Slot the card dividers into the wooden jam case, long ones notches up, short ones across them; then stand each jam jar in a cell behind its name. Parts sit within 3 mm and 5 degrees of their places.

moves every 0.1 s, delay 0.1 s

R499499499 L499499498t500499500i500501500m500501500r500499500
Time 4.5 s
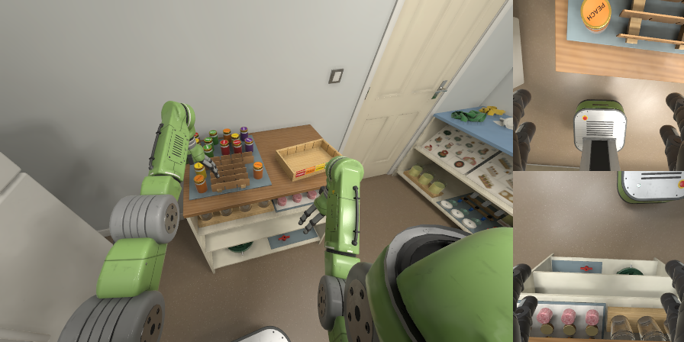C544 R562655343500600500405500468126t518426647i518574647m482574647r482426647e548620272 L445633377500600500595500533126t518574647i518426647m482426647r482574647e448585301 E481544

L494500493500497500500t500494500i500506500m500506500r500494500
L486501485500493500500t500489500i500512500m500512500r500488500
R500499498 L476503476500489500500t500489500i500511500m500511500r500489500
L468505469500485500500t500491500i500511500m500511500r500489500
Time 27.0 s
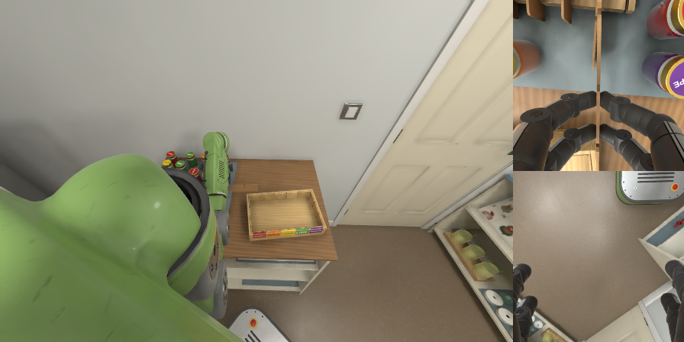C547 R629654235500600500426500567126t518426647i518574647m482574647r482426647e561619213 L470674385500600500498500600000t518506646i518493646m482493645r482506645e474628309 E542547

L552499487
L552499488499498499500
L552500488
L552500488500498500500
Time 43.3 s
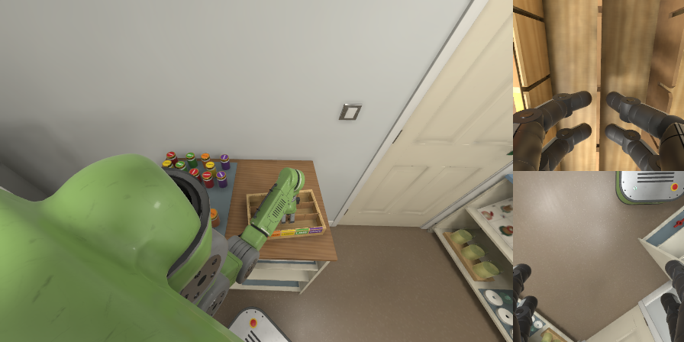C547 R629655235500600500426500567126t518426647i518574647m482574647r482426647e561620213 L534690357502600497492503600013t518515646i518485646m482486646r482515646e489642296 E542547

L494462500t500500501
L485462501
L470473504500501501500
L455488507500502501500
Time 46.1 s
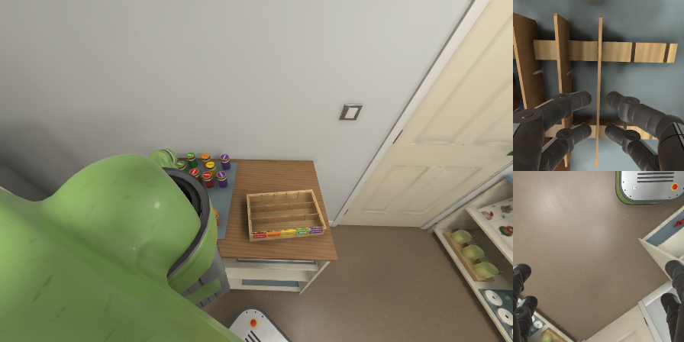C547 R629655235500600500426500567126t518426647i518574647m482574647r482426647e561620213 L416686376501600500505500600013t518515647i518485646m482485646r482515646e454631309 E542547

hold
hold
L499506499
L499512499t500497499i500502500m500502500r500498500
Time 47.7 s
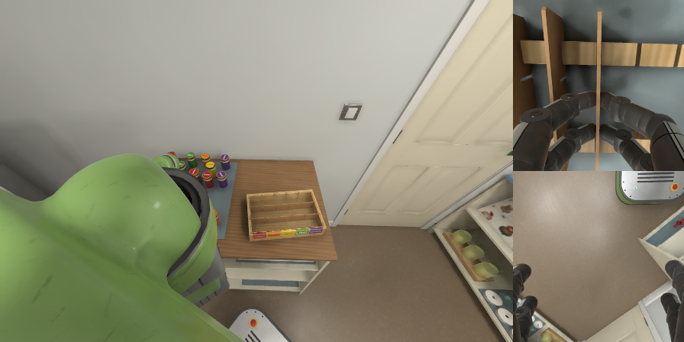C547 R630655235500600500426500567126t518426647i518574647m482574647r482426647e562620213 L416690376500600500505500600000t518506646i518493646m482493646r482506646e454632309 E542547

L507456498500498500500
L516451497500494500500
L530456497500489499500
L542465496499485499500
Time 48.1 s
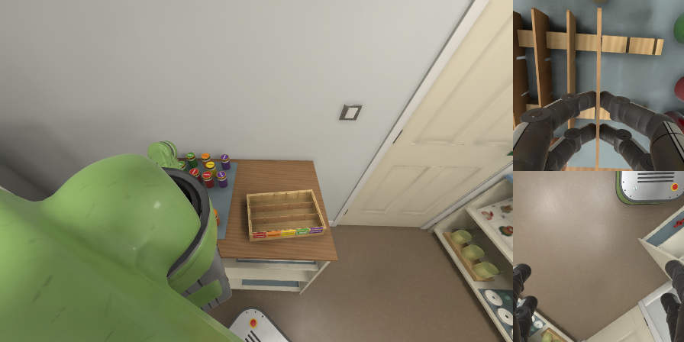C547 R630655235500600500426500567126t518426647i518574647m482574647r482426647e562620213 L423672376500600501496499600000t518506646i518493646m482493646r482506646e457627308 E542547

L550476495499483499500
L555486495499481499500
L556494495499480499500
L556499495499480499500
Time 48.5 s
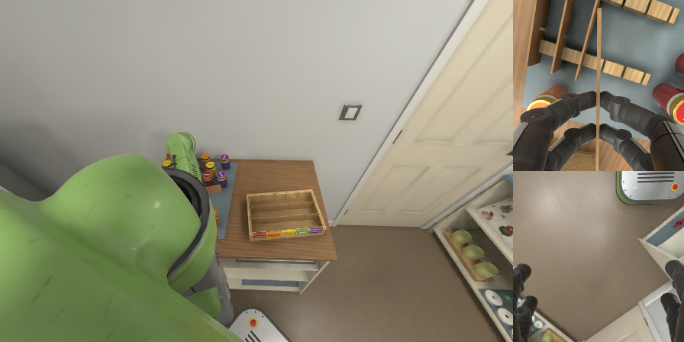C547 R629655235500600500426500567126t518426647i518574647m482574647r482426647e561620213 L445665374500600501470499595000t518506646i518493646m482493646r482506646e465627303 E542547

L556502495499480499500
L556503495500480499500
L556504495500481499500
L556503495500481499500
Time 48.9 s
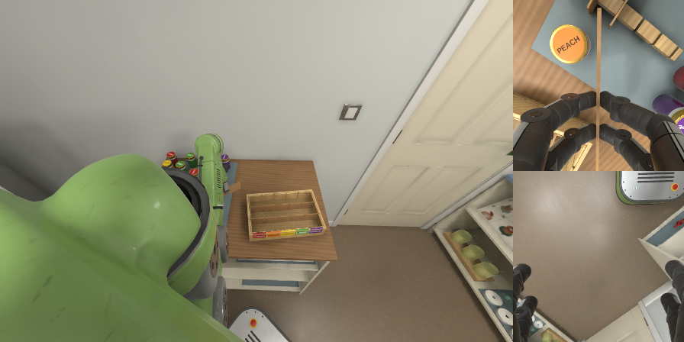C547 R629655235500600500426500567126t518426647i518574647m482574647r482426647e561620213 L469666372499600501444499583000t518506646i518493646m482493646r482506646e472631300 E542547

L556503495499480499500
L556503495500480499500
L556503495500480499500
L555503495500481499500
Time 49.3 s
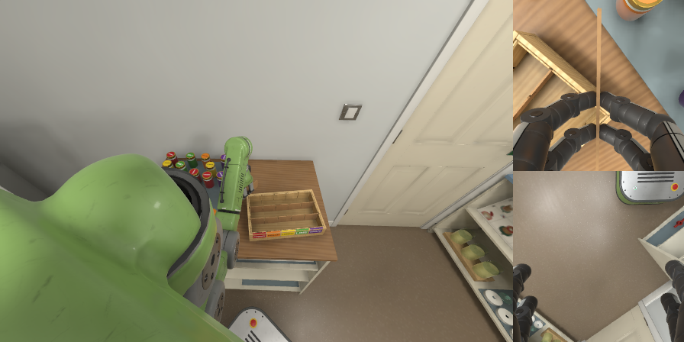C547 R629655235500600500426500567126t518426647i518574647m482574647r482426647e561620213 L493668371499600501422499563000t518506646i518493646m482493646r482506646e479633300 E542547

L555503495500481499500
L555503495500480499500
L555502495500480499500
L555502495500481498500
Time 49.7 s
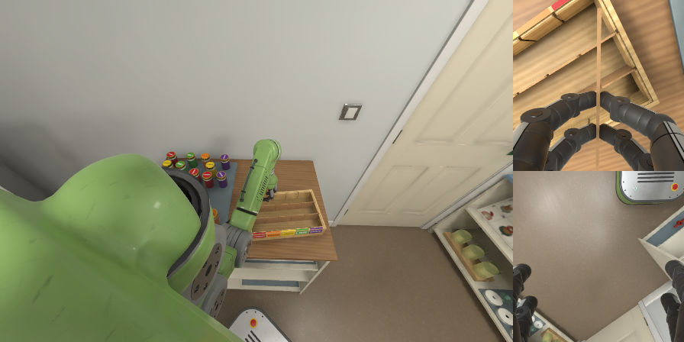C547 R629655235500600500426500567126t518426647i518574647m482574647r482426647e561620213 L516669369499600500407499538000t518506646i518493646m482493646r482506646e487634304 E542547

L555503495501481498500
L555503495501480499500t500479487r500472483
L556502495500480499500
L554501496500481499500
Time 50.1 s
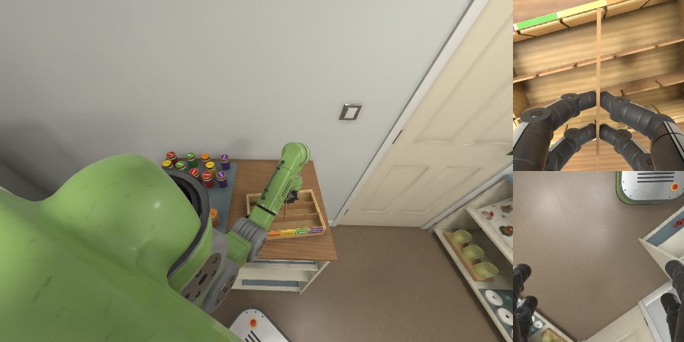C547 R629655235500600500426500567126t518426647i518574647m482574647r482426647e561620213 L540671367499600500400499510000t518505646i518493646m482493646r482506646e499636309 E542547

L546501496501484499500
L535501496501488499500
L518499498500493498500
L505498499
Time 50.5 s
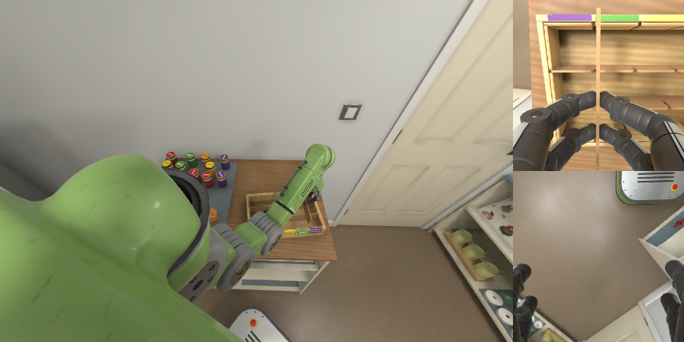C547 R629655235500600500426500567126t518426647i518574647m482574647r482426647e560620212 L555672366499600500400499491000t518505646i518493646m482493646r482506646e507634312 E542547

hold
hold
hold
hold
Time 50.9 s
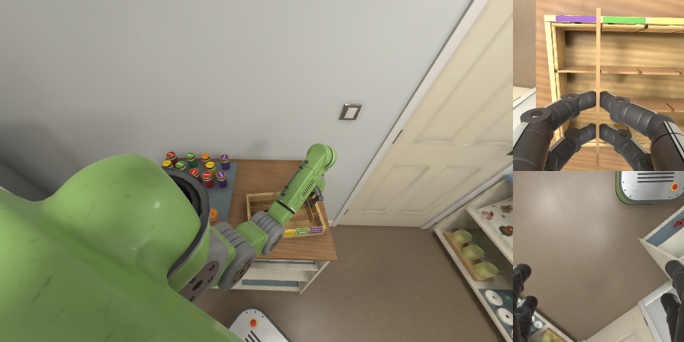C547 R629655235500600500426500567126t518426647i518574647m482574647r482426647e561620213 L556672366500600500400500491000t518505646i518493646m482493646r482506646e507635312 E542547

L499499500
L499499500
hold
hold
L498503498503500501500
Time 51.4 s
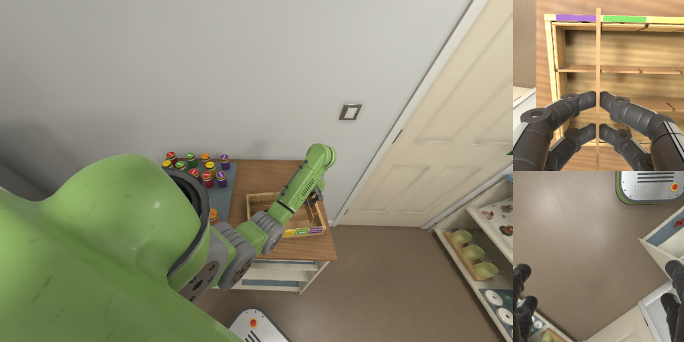C547 R629655235500600500426500567126t518426647i518574647m482574647r482426647e560620213 L556672366500600500400500491000t518505646i518493646m482493646r482506646e507635312 E542547

L498507496505501501500
L498509494506501501500
L498508495505501500500
L499510496503501500500
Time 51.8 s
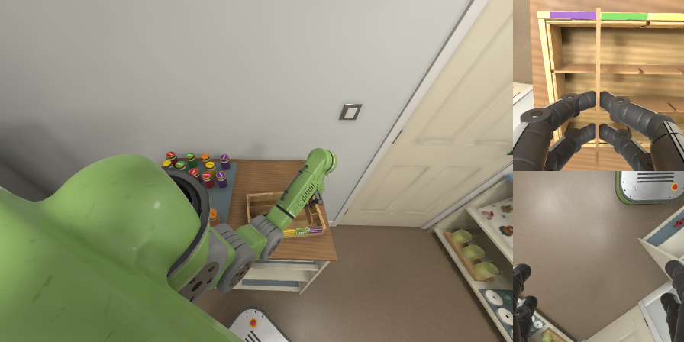C547 R629655235500600500426500567126t518426647i518574647m482574647r482426647e561620213 L555675365499600507400499492000t518505646i518493646m482493646r482506646e505638307 E542547

L499511499
L499509501
L499505504
L498503504498500500500
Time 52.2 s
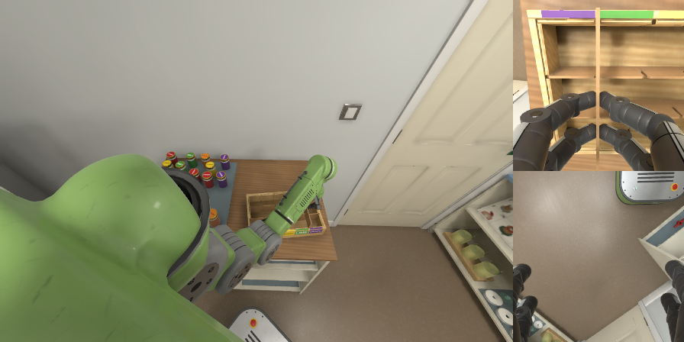C547 R629655235500600500426500567126t518426647i518574647m482574647r482426647e561620213 L555679365499600509400499493000t518505646i518493646m482493646r482506646e505639307 E542547

L498502503496500499500
L499502502496500499500
L499502501496500499500
L499501498496500500500
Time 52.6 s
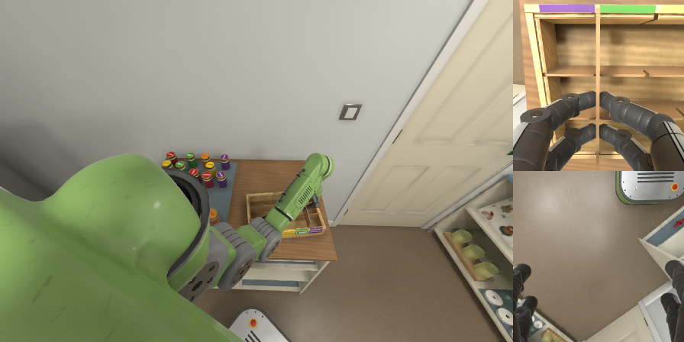C547 R629655235500600500426500567126t518426647i518574647m482574647r482426647e561620213 L555680367500600504400500493000t518505646i518493646m482493646r482506646e505638309 E542547

L499501496497500500500
L499502497r500473484
L499503500
L499502500499500500500
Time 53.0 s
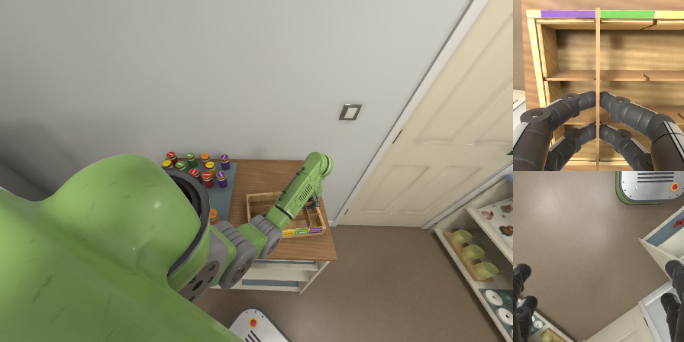C547 R629655235500600500426500567126t518426647i518574647m482574647r482426647e561620213 L555681366500600500400500493000t519505646i518493646m482493646r482506646e505638310 E542547

hold
hold
hold
hold
L499507501
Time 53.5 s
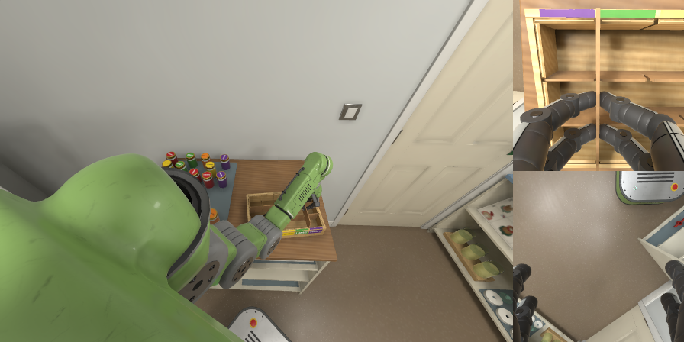C547 R629655235500600500426500567126t518426647i518574647m482574647r482426647e561620213 L555682366500600499400500493000t519505646i518493646m482493646r482506646e505638310 E542547

L499515501501500500500
L499519500
L499519500
L498516500
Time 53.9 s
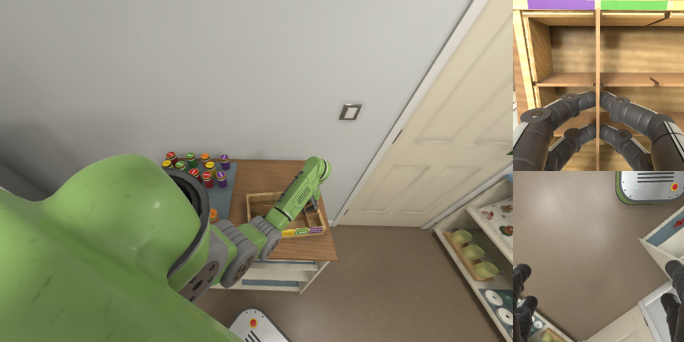C547 R629655235500600500426500567126t518426647i518574647m482574647r482426647e561620213 L555689366499600500400499493000t519505646i518493646m482493646r482506646e505639309 E542547

L498512500
hold
L499502500t500484491i500524487m500523487r500479489
Lt500494498i500509497m500508497r500493497
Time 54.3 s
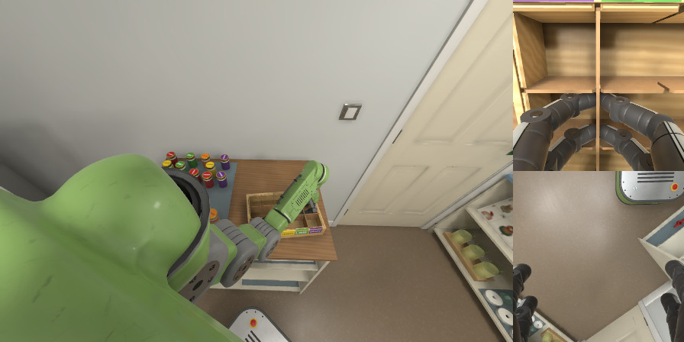C547 R629655235500600500426500567126t518426647i518574647m482574647r482426647e561620213 L555692367500600500400500493000t519506646i518492646m482493646r482507646e505639309 E542547

Lt500501500i500499500m500499500r500501500
Lt500501500i500499500m500499500
Lt500501500i500498500m500499500r500501500
Lt500502500i500498500m500498500r500502500
Lt500506500i500495500m500495500r500505500
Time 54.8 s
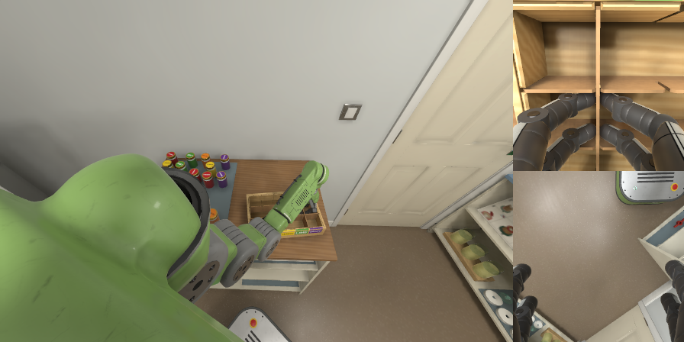C547 R629655235500600500426500567126t518426647i518574647m482574647r482426647e561620213 L555693366500600500400500493003t519508646i518490646m482491647r482509646e504639309 E542547

Lt500507500i500495500m500494500r500506500
Lt500505500i500497500
Lm500498500
hold
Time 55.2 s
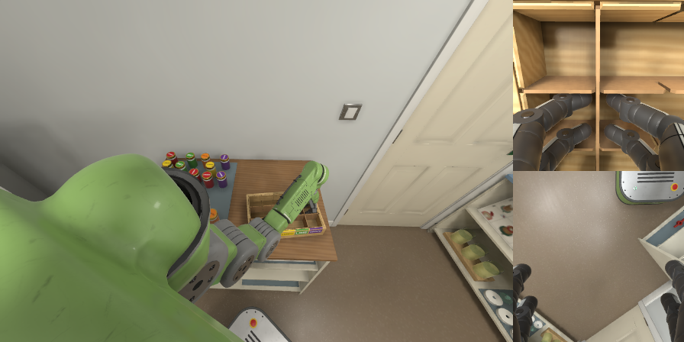C547 R629655235500600500426500567126t518426647i518574647m482574647r482426647e561620213 L555693366500600500400500493013t519515646i518486646m482485646r482515646e504640309 E542547

hold
L499484500
L498468499
L495456499500499500500i500499500
L489454499500497500500
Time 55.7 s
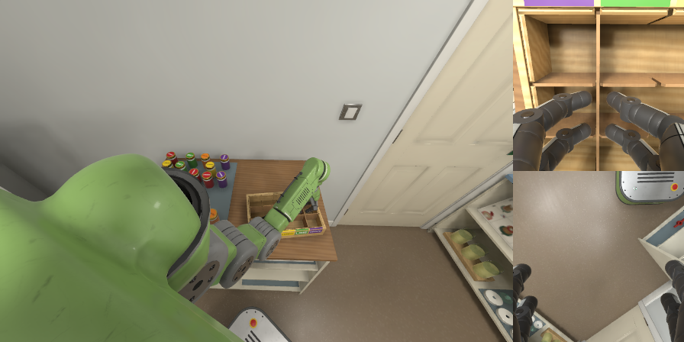C547 R629655235500600500426500567126t518426647i518574647m482574647r482426647e560620212 L555684366500600500400500493013t519515646i518486646m482485646r482515646e505638310 E542547

L471467500500491500500
L453485500499486500500
L443495500499483501500
L440498500499483501500
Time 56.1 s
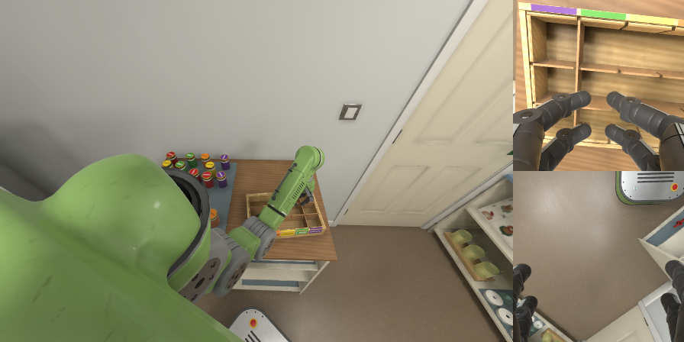C547 R629655235500600500426500567126t518426647i518574647m482574647r482426647e560620213 L541673366501600501402501478014t519515646i518485646m482485646r482515646e496638307 E542547

L440500499499483501500
L441502499500483501500
L442502499500482501500
L442502499500482501500
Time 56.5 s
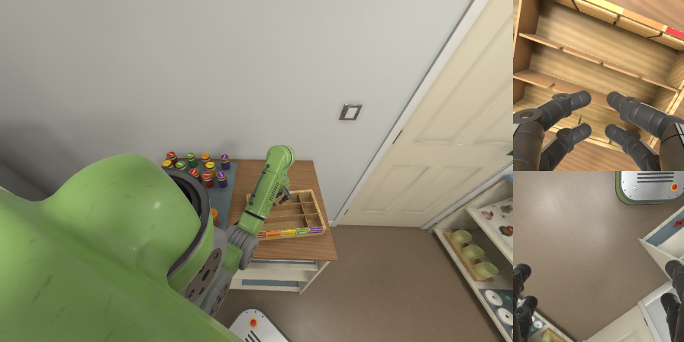C547 R629655235500600500426500567126t518426647i518574647m482574647r482426647e561620213 L516673366501600501411501454014t519515646i518485646m482485646r482515646e485639300 E542547

L442501499499483501500
L441501499499483501500
L441502499500483501500
L441502499500483501500
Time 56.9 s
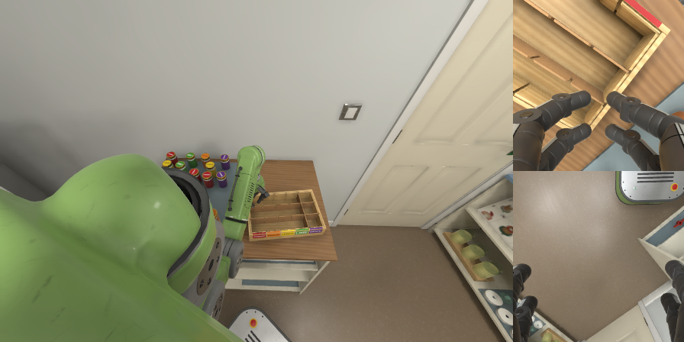C547 R629655235500600500426500567126t518426647i518574647m482574647r482426647e561620213 L492673366501600500425500433014t519515646i518485646m482485646r482515646e477639295 E542547

L441502499500483501500
L441501500500483501500
L441501499500482501500
L442501499500482501500
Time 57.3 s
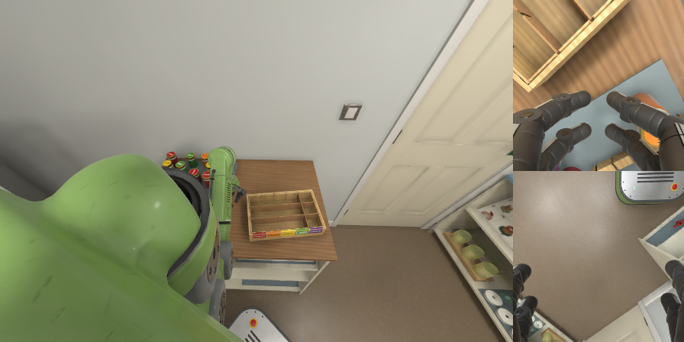C547 R629655235500600500426500567126t518426647i518574647m482574647r482426647e561620213 L468674366501600500444501417014t519515646i518485646m482485646r482515646e471640294 E542547

L442501499500483502500
L441502499499483502500
L441503499500483501500
L442505498500483501500
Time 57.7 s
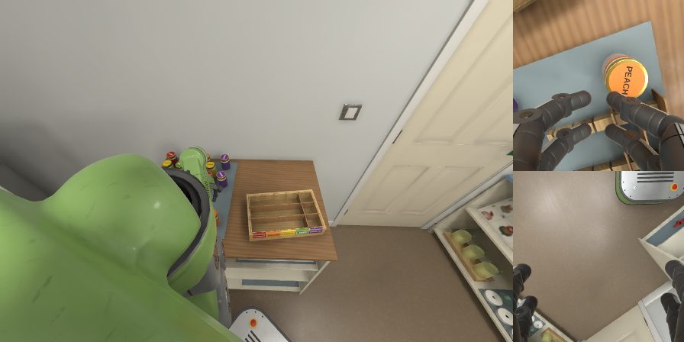C547 R629655235500600500426500567126t518426647i518574647m482574647r482426647e561620213 L443675366500600499467500406014t519515646i518485646m482485646r482515646e465640298 E542547

L443510498500483501500
L447515499500484501500
L459520499501488501500
L474522499501493501500
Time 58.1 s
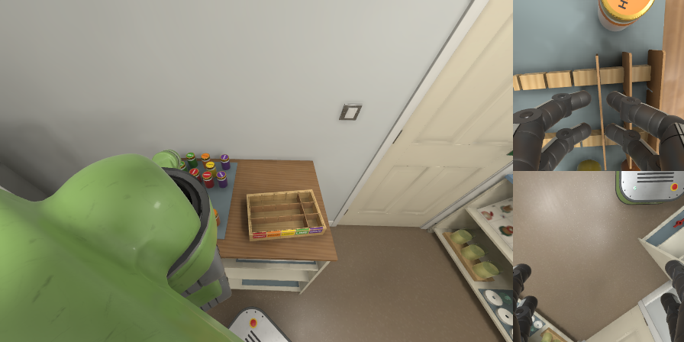C547 R630655235500600500426500567126t518426647i518574647m482574647r482426647e562620213 L421680366501600499490499401014t519515646i518485646m482485646r482515646e457642303 E542547

L488515498
L497505498500499501500
hold
hold
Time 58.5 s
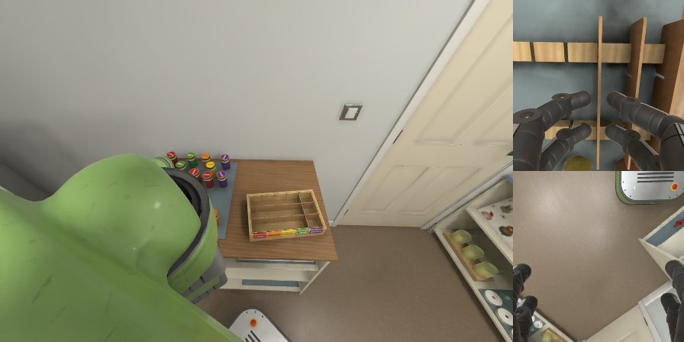C547 R630655235500600500426500567126t518426647i518574647m482574647r482426647e562620213 L416686365500600499494499400014t519515646i518485646m482485646r482515646e456643303 E542547

hold
hold
Le503484495
Le503484495
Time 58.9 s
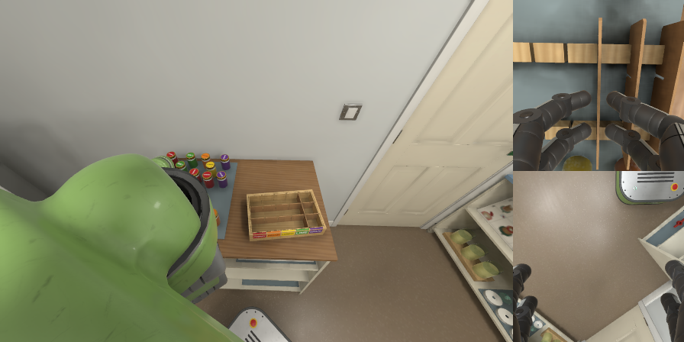C547 R630655235500600500426500567126t518426647i518574647m482574647r482426647e562620213 L416686365500600499494499400014t519515646i518485646m482485646r482515646e456643303 E542547

L500499498
hold
hold
Le503483495
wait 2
L499506499
L499512499501500500500t500498500i500502500m500502500r500498500
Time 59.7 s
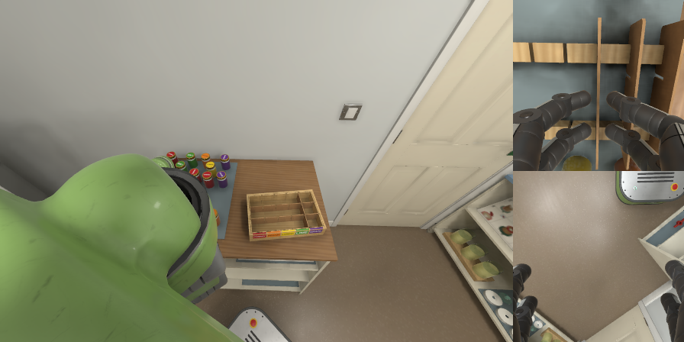C547 R629655235500600500426500567126t518426647i518574647m482574647r482426647e561620213 L416686365500600499494499400014t519515646i518485646m482485646r482515646e456643303 E542547

L499515498t500496500i500505500m500505500r500496500
L499513498t500496500
L499508499t500496500i500505500m500505500r500496500
L500503499t500496500i500505500m500505500r500496500
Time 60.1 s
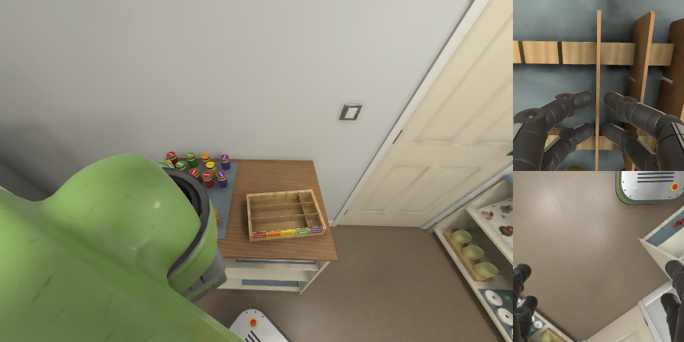C547 R629655235500600500426500567126t518426647i518574647m482574647r482426647e561620213 L416692365500600500494500400006t519511646i518489646m482489647r482512646e456645301 E542547

Lt500496500i500505500m500505500r500496500
L500501498t500496500i500505500m500505500r500496500
L500500499t500497499i500506498m500506498r500495498
Lt500489494i500517491m500518490r500483491
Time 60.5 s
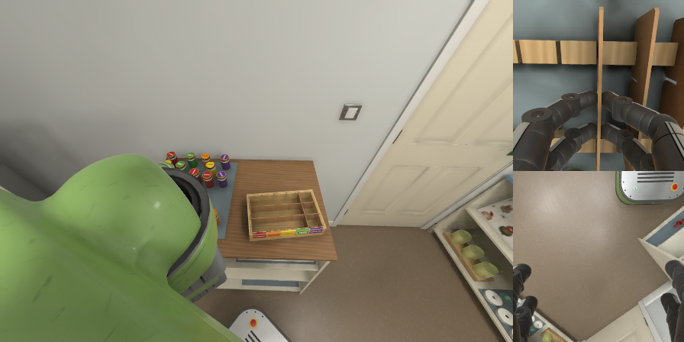C547 R629655235500600500426500567126t518426647i518574647m482574647r482426647e561620213 L416693365500600500494500400000t519508647i518492647m482493647r482509647e456645302 E542547

L500499499t500481488i500528482m500528482r500473483
L500496499t500479487i500530480m500530480r500470481
L500483498t500480488i500529481r500471482
L500468498t500480489
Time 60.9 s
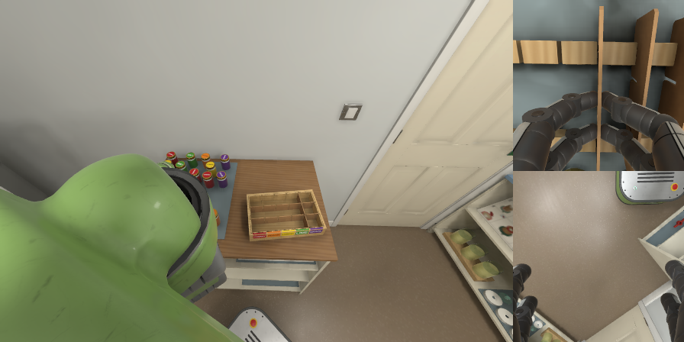C547 R630655235500600500426500567126t518426647i518574647m482574647r482426647e562620212 L416690365500600500494500400000t519507645i518494646m482494646r482507645e456644301 E542547

L500454499
L503448499
L516450499500505500500
L530459499499510500500
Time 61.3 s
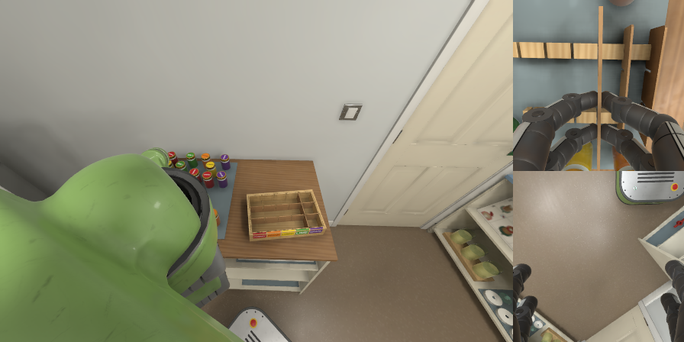C547 R630655235500600500426500567126t518426647i518574647m482574647r482426647e562620213 L419670365499600501492501400000t519507645i518494646m482495646r482507645e456636303 E542547

L544476499499514500500
L553492499499517499500
L557502498499519499500
L558504499500520499500
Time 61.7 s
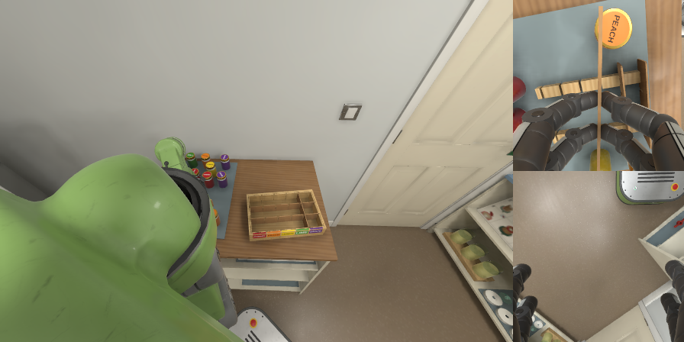C547 R629655235500600500426500567126t518426647i518574647m482574647r482426647e561620213 L439665365499600500469500405000t519507645i518494646m482495646r482507645e465630298 E542547

L557504499500519499500
L556504499500519499500
L557504499500519499500
L557504498499519499500
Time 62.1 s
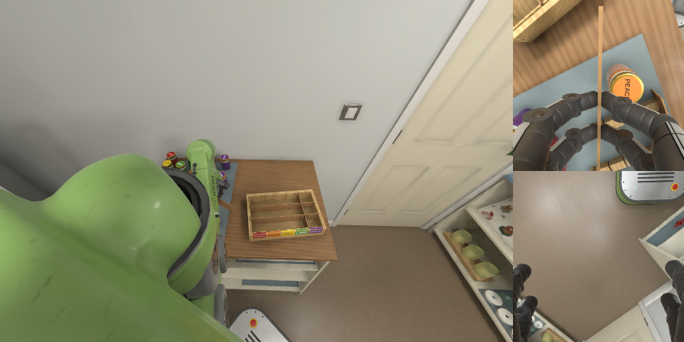C547 R629655235500600500426500567126t518426647i518574647m482574647r482426647e561620213 L464666365499600501444500417000t519507645i518494646m482495646r482507645e472632294 E542547

L557504498500519499500
L557504499500519499500
L556503499500519499500
L557503499500519499500
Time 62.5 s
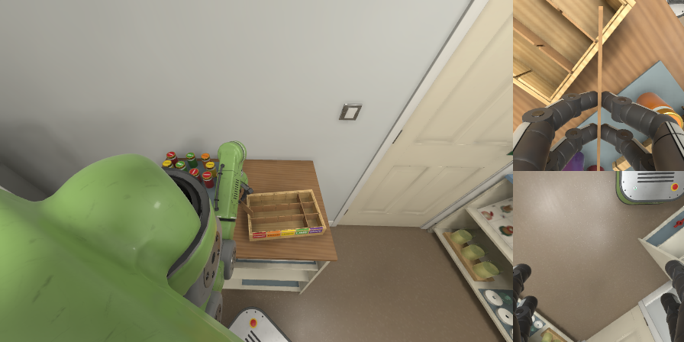C547 R629655235500600500426500567126t518426647i518574647m482574647r482426647e561620213 L488668365499600500423499436000t519507645i518494646m482495646r482507645e477633294 E542547

L557504499500519499500
L557504499500519499500
L556503499500519499500
L556503499500519499500
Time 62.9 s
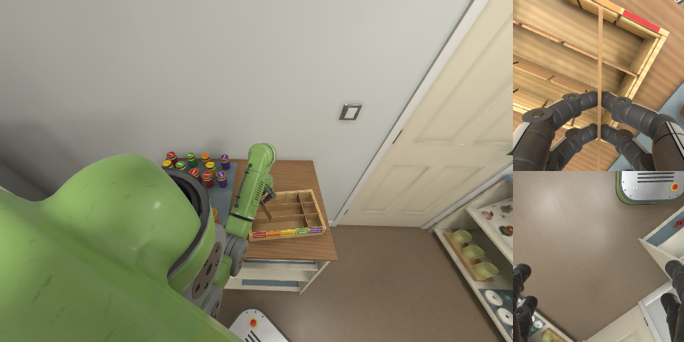C547 R629655235500600500426500567126t518426647i518574647m482574647r482426647e561620213 L512670365499600500408499460000t519507645i518494646m482495646r482507645e484634298 E542547

L557503499500519499500
L555503499500518499500
L547502499500516499500
L536502499501512498500
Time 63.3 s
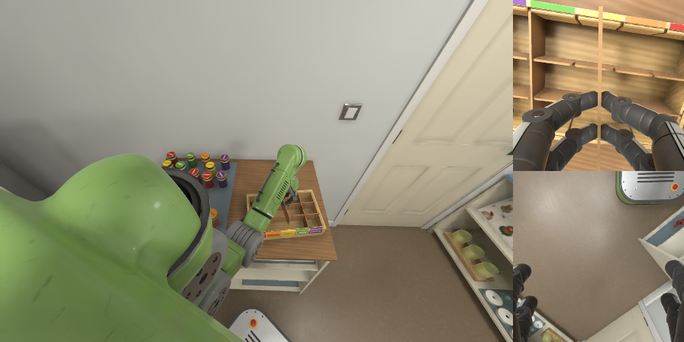C547 R629655235500600500426500567126t518426647i518574647m482574647r482426647e561620213 L535671365498600500401498485000t519507645i518494646m482495646r482507645e494633304 E542547

L520500499501507498500
L506499499
hold
hold
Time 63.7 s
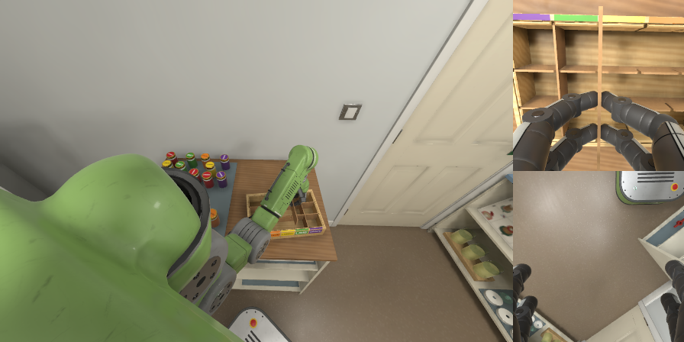C547 R629655235500600500426500567126t518426647i518574647m482574647r482426647e561620213 L540672365500600501400500491000t519507645i518494646m482495646r482507645e497633305 E542547

Le497477497
Le498477497
Le498477497
L499499501
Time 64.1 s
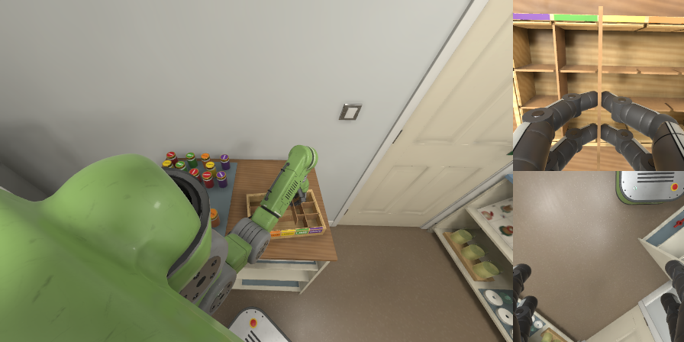C547 R629655235500600500426500567126t518426647i518574647m482574647r482426647e561620213 L540672365500600501400500491000t519507645i518494646m482495646r482507645e497633305 E542547

hold
Le498477497
L499500499
hold
L499502498501500500500
L500505496503501500500
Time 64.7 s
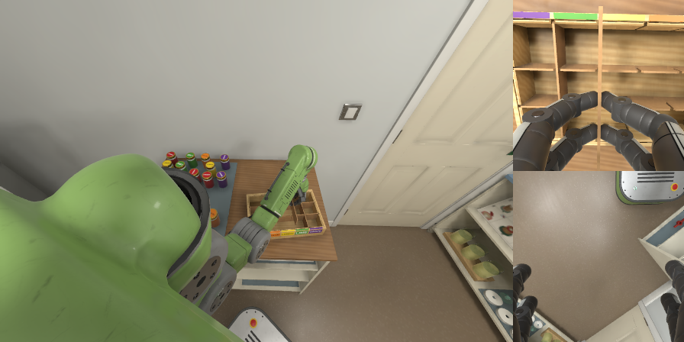C547 R629655235500600500426500567126t518426647i518574647m482574647r482426647e561620213 L540672365500600501400500491000t519507645i518494646m482495646r482507645e497634305 E542547

L500507494505501500500
L500508494506501500500
L499509495505501501500
L499510498502500500500
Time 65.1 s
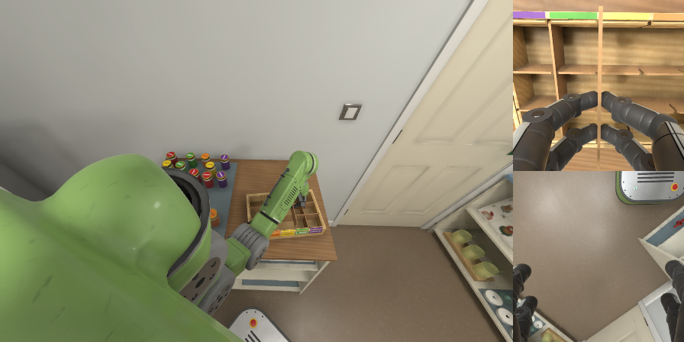C547 R629655235500600500426500567126t518426647i518574647m482574647r482426647e561620213 L540675363500600508400500492000t519507645i518494646m482495646r482507645e495638301 E542547

L499509501
L499507503
L499504503499500500500
L498503503497500500500
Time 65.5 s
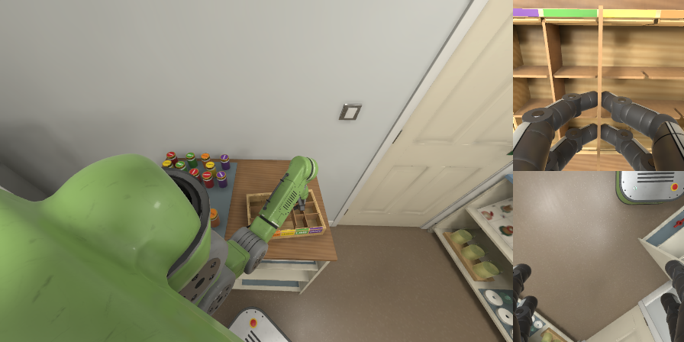C547 R629655235500600500426500567126t518426647i518574647m482574647r482426647e561620213 L540679364500600508400500492000t519507645i518494646m482495646r482507645e495639301 E542547

L498502502496500499500
L499502502496500499500
L499502500496500500500
L499500497497500500500
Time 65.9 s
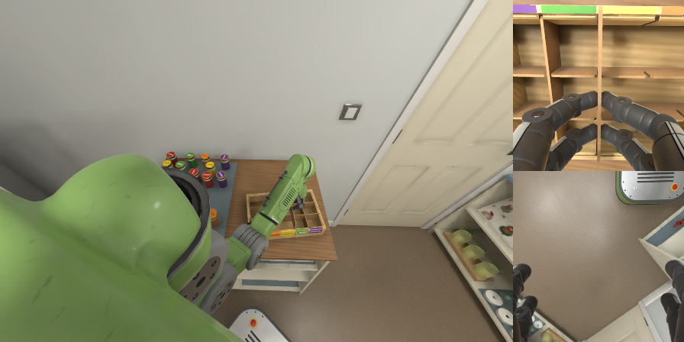C547 R629655235500600500426500567126t518426647i518574647m482574647r482426647e561620213 L540680365500600503400501492000t519507645i518494646m482495646r482507645e496638304 E542547

L499501496
L499503499499500500500
L499503500
hold
